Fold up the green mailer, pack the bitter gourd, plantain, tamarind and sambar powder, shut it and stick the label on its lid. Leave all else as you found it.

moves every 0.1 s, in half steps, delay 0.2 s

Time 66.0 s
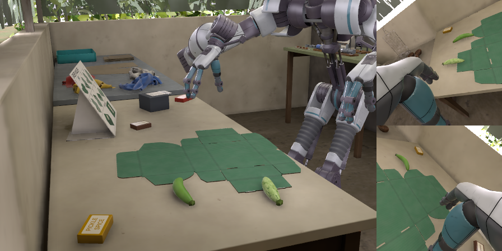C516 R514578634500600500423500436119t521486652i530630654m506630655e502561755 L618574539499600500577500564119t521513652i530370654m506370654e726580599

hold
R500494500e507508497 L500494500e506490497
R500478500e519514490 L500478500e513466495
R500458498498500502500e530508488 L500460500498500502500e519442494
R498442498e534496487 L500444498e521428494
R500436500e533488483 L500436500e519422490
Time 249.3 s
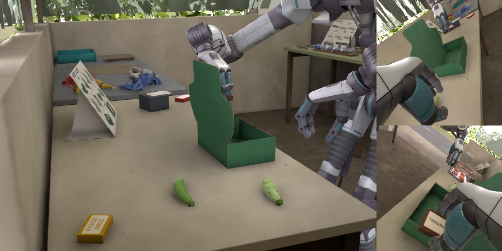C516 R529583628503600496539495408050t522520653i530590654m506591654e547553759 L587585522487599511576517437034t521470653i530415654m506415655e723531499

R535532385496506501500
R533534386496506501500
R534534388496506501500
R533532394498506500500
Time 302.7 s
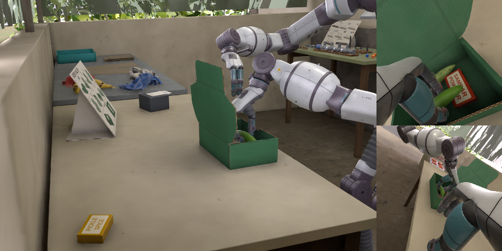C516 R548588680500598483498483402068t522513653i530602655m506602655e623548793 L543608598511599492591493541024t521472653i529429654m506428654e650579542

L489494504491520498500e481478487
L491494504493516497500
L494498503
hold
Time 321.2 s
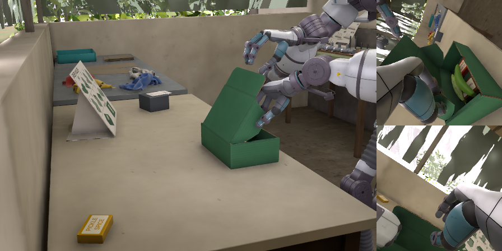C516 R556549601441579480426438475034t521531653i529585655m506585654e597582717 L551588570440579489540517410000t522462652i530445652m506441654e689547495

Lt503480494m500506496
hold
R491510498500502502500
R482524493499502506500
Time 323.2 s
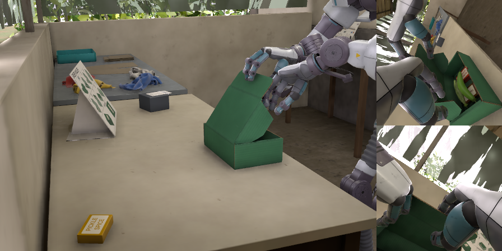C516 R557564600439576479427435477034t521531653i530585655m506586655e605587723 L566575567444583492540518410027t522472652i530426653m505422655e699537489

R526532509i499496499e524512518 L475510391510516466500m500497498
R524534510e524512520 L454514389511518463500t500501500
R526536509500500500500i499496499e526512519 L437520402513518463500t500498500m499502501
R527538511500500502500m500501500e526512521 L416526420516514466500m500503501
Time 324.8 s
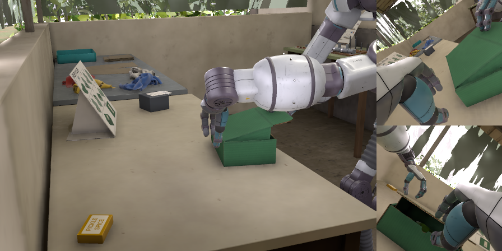C516 R576594607435573479431431478034t521530653i530584655m506585655e624594738 L515596557495596526519526405044t521474653i529410654m506410654e629541525

R504556501e516504511 L487560600
R500558502500500498500e514504508 L502544563
R496556499499500496500e509502504 L517520525
R491552496502500491500i500501500 L525514505
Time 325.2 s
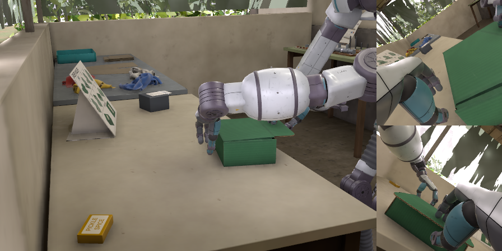C516 R578605607434572479431431478034t521530653i530584654m506586655e627595740 L512609578495597525519525405043t521474653i529410654m506410654e625549534

R480548494504500487500i500502500m500495500 L521512502
R472538491503500485500m501492500 L509510502
R468532492503498485500m501493501
R470514492504498487500
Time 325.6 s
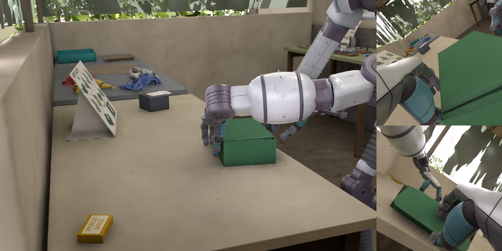C516 R577612607436574480429433477035t521531653i530585654m506587653e629596740 L517611580494597525519526405043t521474653i529410654m506410654e629552533

R474508493504498487500i500501501 L500502500500502500500i501499501
R478506494502500489500m500503502
R478508494502500491500m499506503 L500502500i502499501
Ri500506502m499508503e485494497
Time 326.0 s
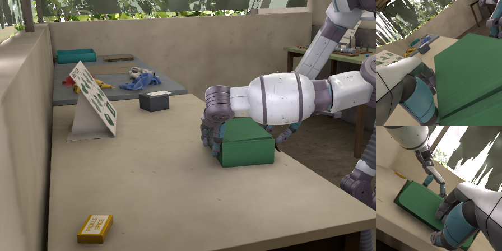C516 R573614605442579481425439475029t521531653i530582653m506578652e626595738 L516611580495597525519526405044t521474653i529410655m506410654e629553533

Ri500507502m499510504
Ri500508502m500511504
Ri501509502m500513504 Li503499500
R489508496500500500500t500499500i501510502m500514504
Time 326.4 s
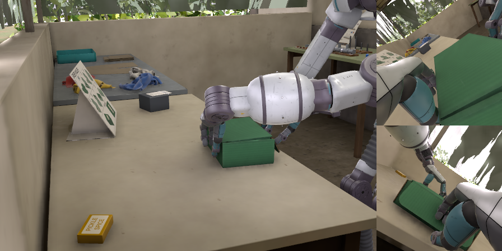C516 R572614605443580482424440475028t521531653i529581654m506578653e625595738 L516611579495597525520526405043t521474653i529411655m506410654e629552533

R493506495498504509500t500495500i501514502m500519504
R498502492495508517500t500492500i501519502m500524504 Li503498500
R504496491494510522500t500490500i501524501m500528503
R506492491494510523500t500491500i501524500m500526501
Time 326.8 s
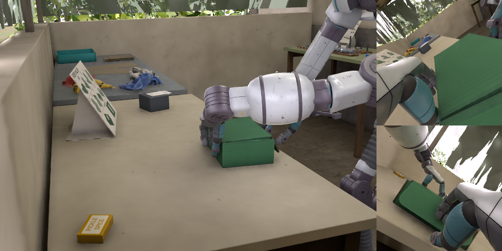C516 R573614605439577482426436478036t521528653i530585654m506584654e626596737 L515611579495597526520526406043t521474653i530411655m506410654e629552533

R507492493494510523500i501518499m500521500e512512477
R509492492494510523500t500497500e510512476 Li502498500
R509494492495510525500i500496499m501507500e512512475
R511494494494508522500i499488500e514512477
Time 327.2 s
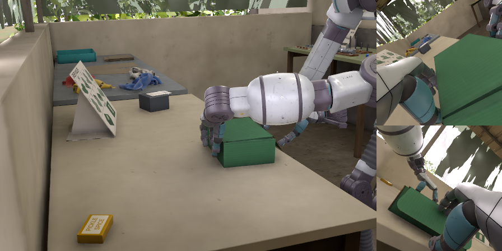C516 R575612603425565484437424486071t521519653i531611655m506610655e631599733 L516611579495597526520526406043t521474653i531410655m506410654e629552533

R507494497496506513500i499487500m500488500e508506486 Li500499500
Rm499485500 Li499500500
Rm499486500
hold
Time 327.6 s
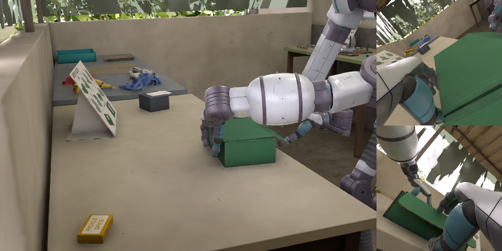C516 R576611603417554486446416491066t521518653i530600654m506608655e633601729 L516611580495597525519526405044t521474653i532409655m506410654e629553533

Li499500500
Li499501500
hold
R500500502
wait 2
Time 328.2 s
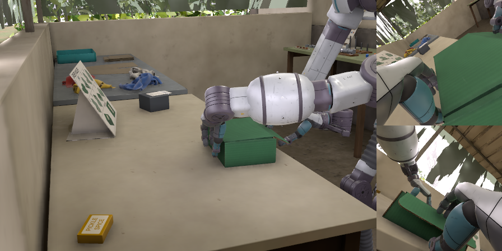C516 R576611603417555486446416491060t521518653i530598654m505598655e633601728 L516611580495597525519526405044t521474653i530410655m506410654e629553533

hold
R487500498
R473498499
R465498499
R467498500
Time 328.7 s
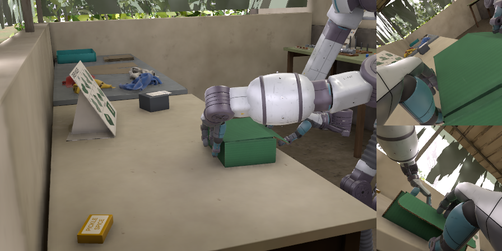C516 R575611603417555487446416491059t521518653i530598654m505598655e633601729 L516611580495597525519526405044t521474653i530410655m506410654e629553533

R478490500500498500500
R488476502i500498500m500499500e483492507
R500458502499498506500t500503500i500495500m500495500
R511446502497498515500m500495500
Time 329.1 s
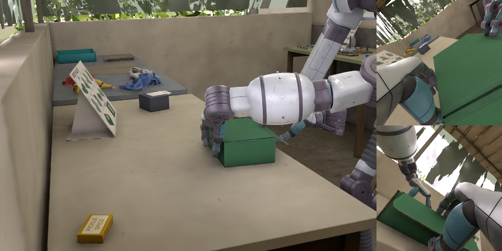C516 R570609603417554486447416491059t521518653i530598654m505598654e630600728 L516611579495597525519526405043t521474653i529410655m506410654e629552533

R515446503496500519500t500504500i500495500m500495500
R513444504496500519500t500504500i500495500m500495500e490496502
R511446502496500519500t500504500m500495500e486494501
R506450501497500519500t500504500i500496500m500495500e484494499 L500500500
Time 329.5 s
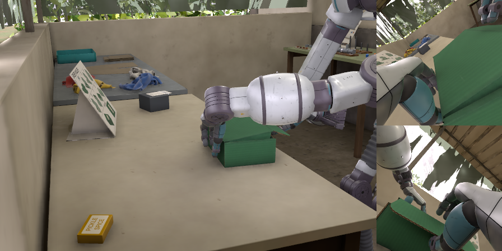C516 R571599603413547484454412492052t521520653i530593654m506592654e629599730 L516611580495597525519526405043t521474653i530410655m506410654e629553533

R502452500497500519500t500504500i500496500m500495500e485494497
R496452499496500519500t500505500i500496500m500495500e483492497 Li501499500
R494454499496500521500t500505500i500496500m500495500e481490496
R491458498497500519500t500499500i500496500m500495500
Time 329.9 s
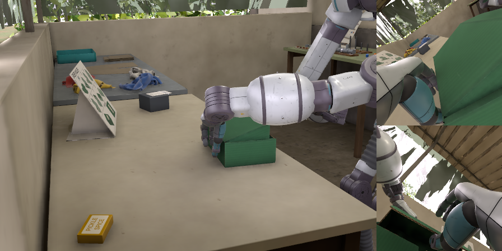C516 R572588603408535483466406494042t521525653i530588654m506586654e625598730 L516611580495597525519526405043t521474653i530410655m506410654e629553533

R485458497499500515500i500496500m500495500
R481456497498500509500i500496500m500495500
R477458496i500496500m500495500
R475460497i500496500m500495500
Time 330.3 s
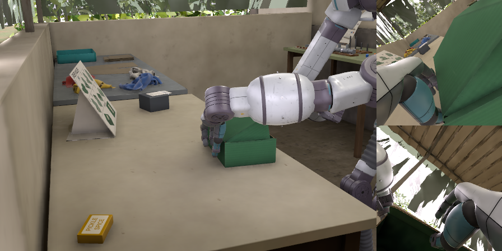C516 R570578603404523483478403496035t521526653i530583654m506580654e622596729 L516611580495597525519526405044t521474653i530410655m506410654e629553533

R473460495i500496500m500495500e474488493
R473466495i500495500m500495500
R477486496i500495500m500495500
R487510498i500495500m500495500 Li499500500
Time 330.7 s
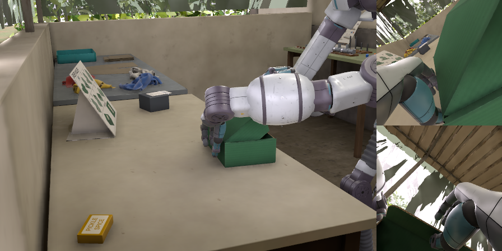C516 R565569602404521483479402497031t521524653i530578654m506574654e618594728 L516611580495597525519526405044t521474653i530410655m506410654e629553533

R496514499i500495500m500495500
R500506500i500495500m500495500
Ri500495500
Ri500495500
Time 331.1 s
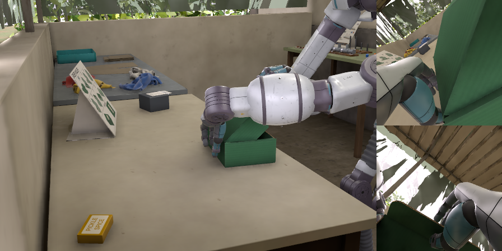C516 R561569601404521483479402497025t521525653i530572655m506568655e616594727 L516611580495597525519526405044t521474653i530410654m506410654e629553533

Rt500505500
Rt501512499i500496499m500497499
Rt500506500i500498500m500499500
Rt500506500 Li501501500
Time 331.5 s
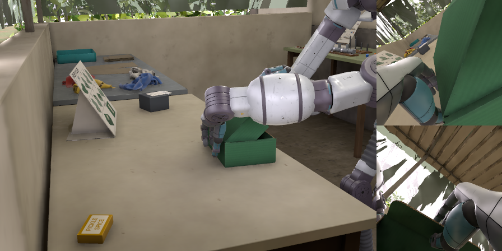C516 R561569601404521483479402497020t521525653i530567655m506565655e616594727 L516611580495597525519526405044t521474653i529410654m506410654e629553533

Rt500507499i500498499m500499500
Rt501516496i500492496m501496498 Li501501501
Rt502524493i499487494m501493496
Rt502521493i499488495
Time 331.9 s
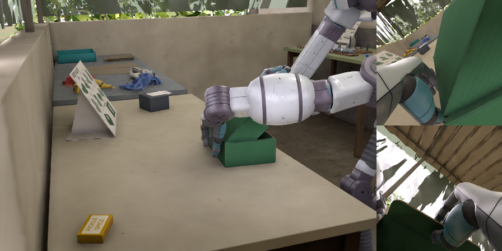C516 R561569601404521483479402497010t522534653i530564655m506563654e616594727 L516611580495597525519526405043t521474653i530410654m506410654e629553533

Rt502519494i499488495m500493497
R506508501499500504500 Li500500499
R511520504499498506500t502519494i500487495m500492497
R511528504499498506500t502520494 Li500499499
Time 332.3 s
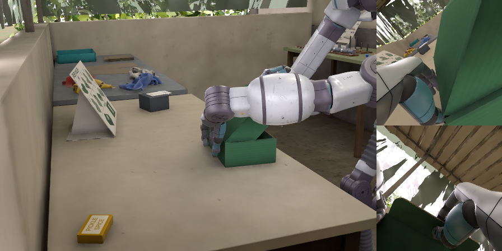C516 R561569601404521483479402497000t522542651i529560652m506561653e616594727 L516611580495597525519526405043t521474653i530411655m506410654e629553533

R505526503499500506500i500487495
R500528500
R496530499e500500498
R492526500 Li500499500
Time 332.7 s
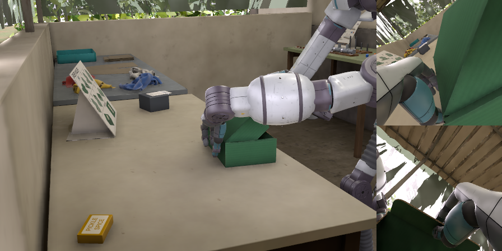C516 R563573602403516482484401497000t521541652i528559653m505560654e618594728 L516611580495597525519526405043t521474653i530411654m506410654e630553533

R487524498501500496500t503522493
R484524499501500494500 Li500499501
R483526497500500492500t502518495i502490496m501494498
R487530498t501507498i501496498m501497499
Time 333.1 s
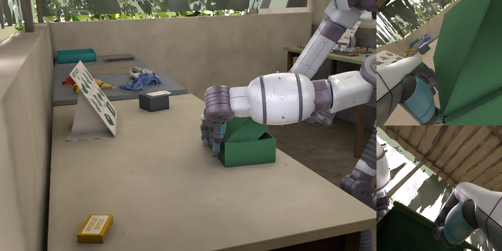C516 R563578602403516481484401497000t521540653i527558653m505560653e618594728 L516611579495597525519526405043t521474653i529410654m506410654e629552533

R492532500502500491500t500501500i499500500m500499500
R487532498504500487500t500500499m500499499
R481528496503500483500i499501500m500499499 Li502499500
R477524496503500481500t500504499m500498499 Li503500500
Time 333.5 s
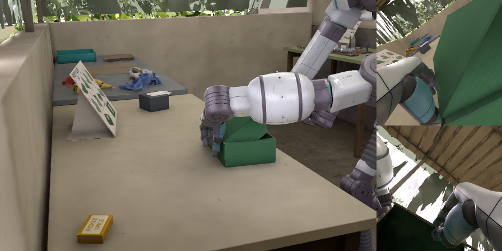C516 R564581602403518482482402497003t521537653i528559653m505562654e620595729 L516611579495597525520526405043t521474653i528410655m506410654e629552533

R475524497503500481500t500506499i500505501m500499499
R473524495502500479500t501505498i500508500m500504499e494498499
R473524495502498479500t501505498i501518501m501510500
R471520495502498479500t502503498i502521500m501513499 Li504499499
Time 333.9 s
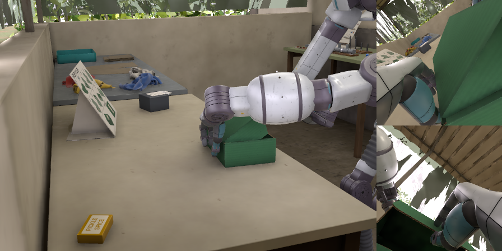C516 R563585602405527483474404495016t520527654i527561653m504566654e621596728 L515611579495597525521525406043t521474653i528411655m506410654e629552533

R473518495504500479500t501500498i502527498m501520499
R479514496504500479500t501495499i504526498m503519499 Li504498500
R489508496503500481500i505522498m504517499
R500500500t500495501i505512499m504510500 Li503497501
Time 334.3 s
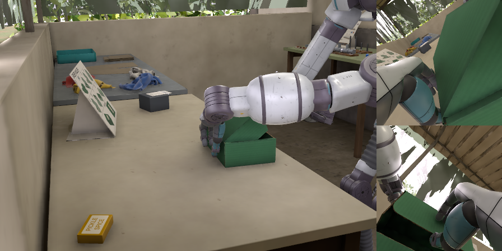C516 R560589601409538483463407493034t521527653i528582653m504583653e621596728 L516611579496597525521526406043t521474653i530412654m506410654e629552533

R506494501501500494500t500499501i504503500 L505498503i502498500
R510494500501500496500t500502501i500495503m501501501 L498474502i501498500
R510494500501500494500t500503500i497489503m501500501 L494444501
R508496500500498492500t500503500i496489503m501498502 L501426506497502507500
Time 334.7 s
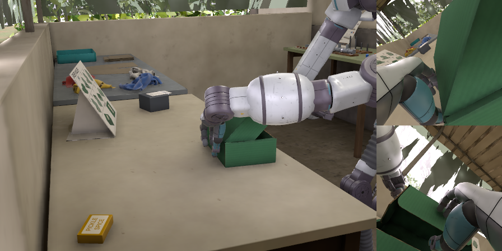C516 R560589601412545484456410492059t522521653i533602651m508598652e621596728 L516611579495597525520526405043t521474653i532410655m506410654e629552533

R504502501502498489500t500503500i497490501m500496502 L518434511494502513500i498501500
R502506502t500503500i498493501m497493501 L532440518494504520500e549496446
R502506500i499495500m497493500 L543440520490506524500
R502508500i500496500 L550442525490506524500i499501500
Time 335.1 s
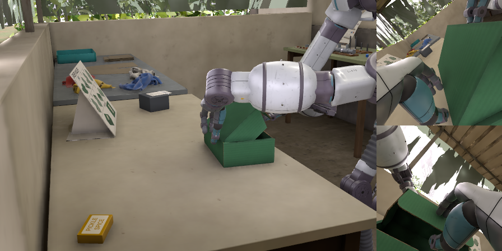C516 R562588601414549483452413491050t522524653i530592654m509597654e622596728 L516599581491597523518524405044t521474653i532409654m506410654e632550528

R502510500502502498500m499498500 L554448528490504524500
R500512500502502491500i500499500e499500496 L547474524494502522500
R498514498503500483500 L538504517497502515500
R496520499503500483500i500501500 L527522511500502508500
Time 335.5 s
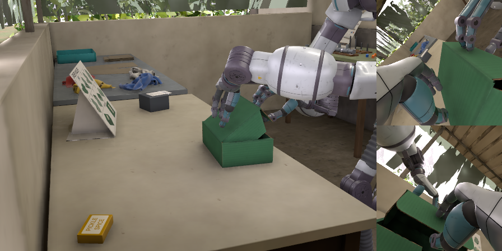C516 R563590602415550484451413491042t522526653i529587655m506590654e623597729 L526587585475595516511519402044t521474653i530410654m506410654e644549516

R498524500502500487500i501502500 L516516509502500508500
R500518502
R500508500502500498500i501504501
Ri500504501 L500502502500502500500t502499500
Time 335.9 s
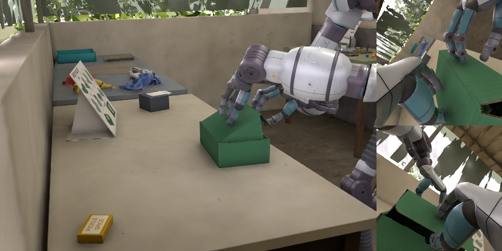C516 R563593602420558484443419490042t522526653i529586654m506590654e624597728 L531588588466593514509518402044t520474653i530410654m506410654e651552513

Ri500504501 Lt502499500
hold
R496502501i500504500 L494502499t503499500
R496500503500500502500i500504500 L462500495501500496500
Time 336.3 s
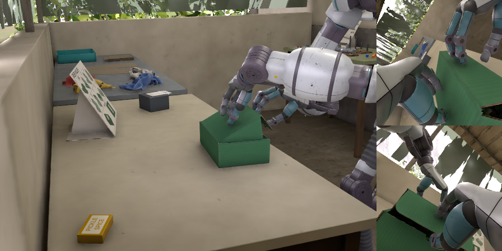C516 R563594602421559485442419489043t522526653i530588655m506590654e624597728 L532588588465593515508518402044t520474653i530410654m506410654e652552513

R499496506499500504500i500504500 L427498490504502489500
R507498507 L408504489506504478500t500500501e399472560
R516500507i500501500 L411518491508506470500t499500500e388464574
R523500506i500498500 L423528492508506466500
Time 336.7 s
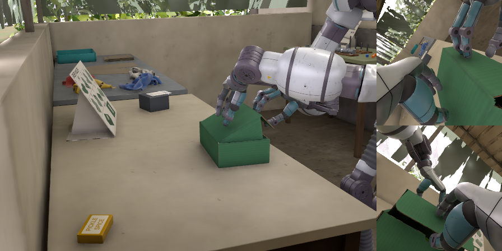C516 R564594602420558484443418489044t522526653i530591655m506590654e624597729 L525588587468593516508519402043t523474653i530410654m506410654e645551517

R527502505m500499500 L440542495507506470500
R529504505e507502507 L451550499505506475500
R521504504i500499500e503500506 L468570502503504483500
L483586505501502494500
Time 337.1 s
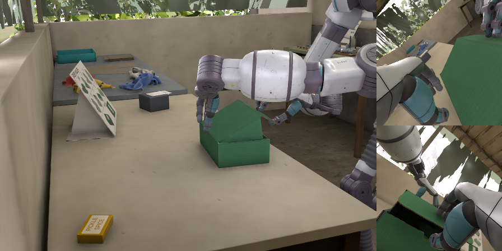C516 R568594603420557484443418490044t522526653i530591655m506590654e626598730 L510593586490597523508524403043t522474653i530410654m506410654e623544534

L501576504500502500500
L511542504
R498510498 L516514501
R496526499502500498500 L521514502
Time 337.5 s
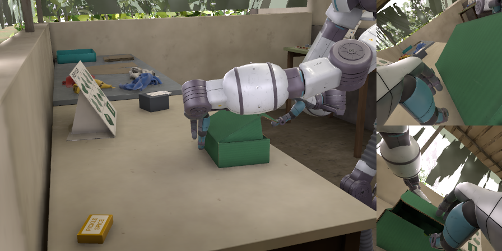C516 R570595604420558484443418490043t522526653i530590655m506590654e627598731 L506609587499596527507527404043t522474653i530410654m506410654e613544549

R487530498 L515510503
R479520496501500496500
R475512495501500494500
R473504495501500494500
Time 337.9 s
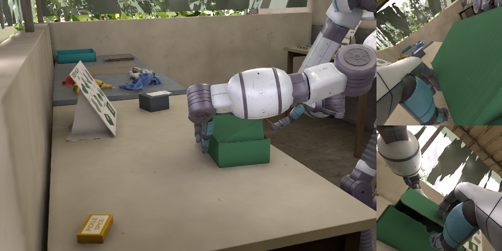C516 R569598604420558485443419489043t522526653i530590655m506589654e627598731 L509611588498596526507526404043t522474653i529410654m506410654e616547546

R471500495501500494500e481494496
R471498495
R473498495501500496500i500504501 Li502500501
R477500494i500505501
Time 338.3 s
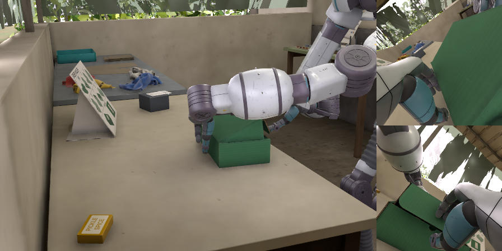C516 R564600603423561485440421489042t522526653i530587654m506589654e625598730 L509611588498596527507527404043t522474653i529410654m506410654e617548546

R479500496i500506501
R481502497m500502501
R483504497i500504500
Ri500503500
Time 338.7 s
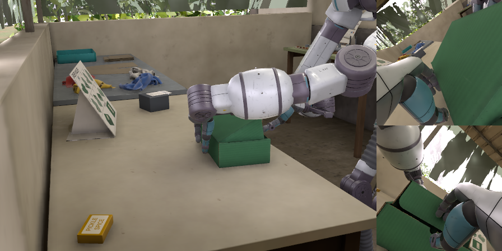C516 R560599602423562485439422488042t522526653i530589655m506588654e623597729 L509611588498596526507527404043t522474653i530410655m506410654e616548546

Rm500503501 Li502500499
Ri500501500m500503501
Ri500499500
R500506500501500494500m500503501
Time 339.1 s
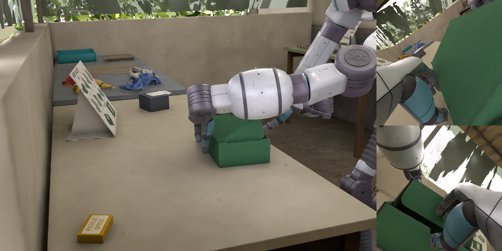C516 R559600602423562486439421488044t522526653i530592655m506589654e623597728 L509611588498596526508527404043t522474653i530410655m506410654e616548546

R505510503500500492500i500498500m500504501
R509516502500500490500
R509520502502500489500e502500502
R509524502502500489500i500499500e502500502 Li501499501
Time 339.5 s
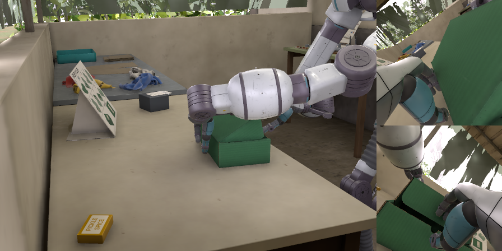C516 R560601602424564486437423488044t522526653i530591655m506591655e624597728 L509611588498596527508527404043t522474653i530411654m506410654e616548546

R507524503502500491500m500501500
R507522503502500491500m499500500
R506516501m500499500
R504510499501500494500
